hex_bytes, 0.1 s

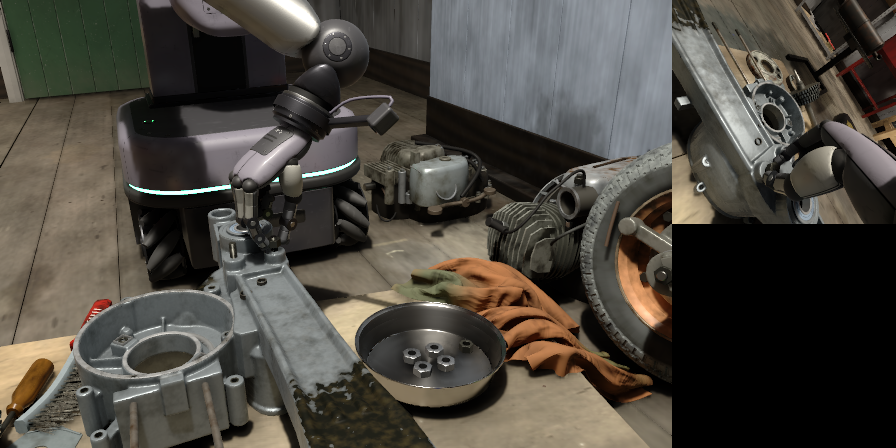R -76 254 568, 0 100 0, -83 0 -56, 3, tips 13 27 105, 13 50 105, 5 37 60, -9 34 52. Camera 465, -1 39 92, 100 4 0

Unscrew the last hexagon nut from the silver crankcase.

8018037FA7FA804566FFF8008008008008008008008027ED8008007EC
